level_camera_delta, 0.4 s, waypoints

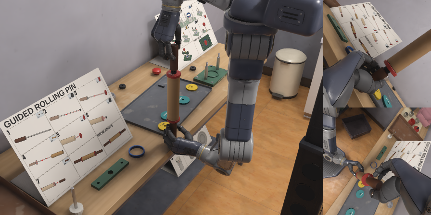R 42 523 1087, 23 91 34, -52 41 -75, 32, tips 14 24 124, 24 70 125, 6 71 125, -10 43 56, -22 42 51. L 43 839 1090, -40 -14 91, 91 11 41, 20, tips 15 -29 124, 21 -64 126, 4 -62 125, -12 -61 122, -28 -59 108. Base. Camera 904, 0 57 82, 100 0 0

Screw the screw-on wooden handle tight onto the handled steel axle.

R502501500499399499499t500500500i500500500m500500500r500500500l501499501 L500504498499500500485t496469487i499519493m500507497r500504499l501501500 B500500500
